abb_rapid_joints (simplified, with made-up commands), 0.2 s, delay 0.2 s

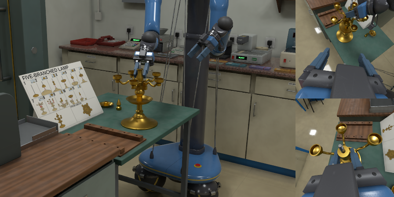R joints -29 23 83 -10 -58 13, 664 75 249, 70 23 -67, 31 -95 0, 35. L joints 30 -5 135 43 -104 -48, 443 255 324, 56 -44 -71, -62 -78 0, 94. Torso joints 729. Base. Camera 2198 1083 673, -81 -51 -28, -54 84 2
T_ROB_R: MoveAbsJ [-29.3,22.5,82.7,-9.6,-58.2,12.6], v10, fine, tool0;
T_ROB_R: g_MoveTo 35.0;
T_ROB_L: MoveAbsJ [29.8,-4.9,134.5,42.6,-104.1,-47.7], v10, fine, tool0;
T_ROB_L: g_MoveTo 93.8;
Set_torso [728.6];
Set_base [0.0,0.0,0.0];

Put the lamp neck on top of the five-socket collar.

T_ROB_R: MoveAbsJ [-29.2,22.5,81.9,-9.7,-57.6,12.7], v20, fine, tool0;
T_ROB_R: g_MoveTo 60.0;
Set_base [0.0,-0.1,0.0];
